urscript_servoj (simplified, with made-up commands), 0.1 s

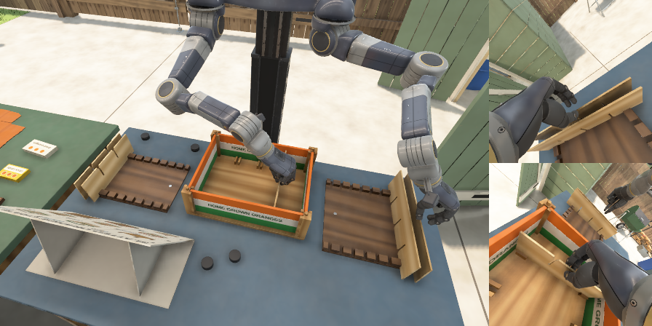R joints 3 63 -73 69 80 -63 -38, 457 144 85, 1 1 -100, -7 100 1, 0, tips 14 39 124, 23 53 125, 5 52 125, -10 43 56, -22 42 51. L joints 61 85 -98 66 51 -85 99, 520 552 119, 0 0 -100, -1 -100 0, 13, tips 15 -33 124, 23 -60 125, 6 -61 125, -10 -40 66, -21 -39 59. Torso joints 578. Base. Camera 1024 159 749, -67 -16 -73, -24 97 1
right: servoj([0.0452, 1.1072, -1.2794, 1.1993, 1.4050, -1.0949, -0.6548])
right: rq_move(255)
right: set_thumb([0.014, 0.039, 0.124])
right: set_index([0.023, 0.053, 0.125])
right: set_middle([0.005, 0.052, 0.125])
right: set_ring([-0.010, 0.043, 0.056])
right: set_little([-0.022, 0.042, 0.051])
left: servoj([1.0683, 1.4826, -1.7033, 1.1455, 0.8957, -1.4885, 1.7288])
left: rq_move(220)
left: set_thumb([0.015, -0.033, 0.124])
left: set_index([0.023, -0.060, 0.125])
left: set_middle([0.006, -0.061, 0.125])
left: set_ring([-0.010, -0.040, 0.066])
left: set_little([-0.021, -0.039, 0.059])
set_torso([0.578])
set_base([0.000, 0.000, 0.0000])

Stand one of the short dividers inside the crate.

right: servoj([0.0444, 1.1068, -1.2798, 1.1981, 1.4046, -1.0950, -0.6555])
right: set_thumb([0.015, 0.038, 0.124])
right: set_index([0.023, 0.054, 0.125])
right: set_ring([-0.011, 0.042, 0.056])
right: set_little([-0.021, 0.042, 0.051])
left: servoj([1.0678, 1.4825, -1.7032, 1.1447, 0.8958, -1.4884, 1.7284])
left: set_ring([-0.010, -0.040, 0.065])
left: set_little([-0.022, -0.039, 0.059])
